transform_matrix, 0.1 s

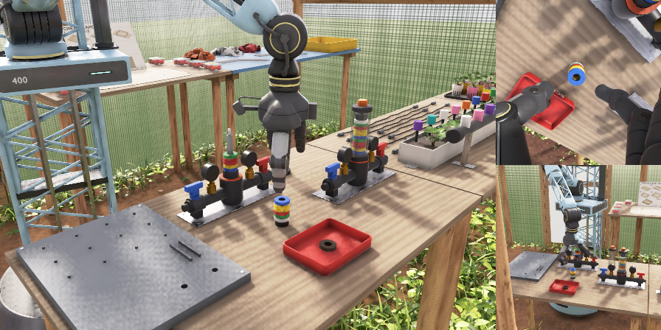R 732 410 106, -2 -1 -100, -80 60 1, 58, tips 0 -47 176, 30 119 162, 0 34 178, -30 125 157. Camera 1447 -19 459, -83 41 -37, 45 89 -2
matrix: -0.602 -0.798 -0.016 0.732 -0.798 0.602 -0.011 0.410 0.019 0.006 -1.000 0.106; gripper: 0.058; thumb: 0.000 -0.047 0.176; index: 0.030 0.119 0.162; middle: 0.000 0.034 0.178; ring: -0.030 0.125 0.157

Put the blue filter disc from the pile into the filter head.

matrix: -0.644 -0.765 -0.005 0.735 -0.765 0.644 -0.004 0.410 0.006 0.001 -1.000 0.068; gripper: 0.048; thumb: 0.000 -0.041 0.176; index: 0.030 0.124 0.157; middle: 0.000 0.033 0.178
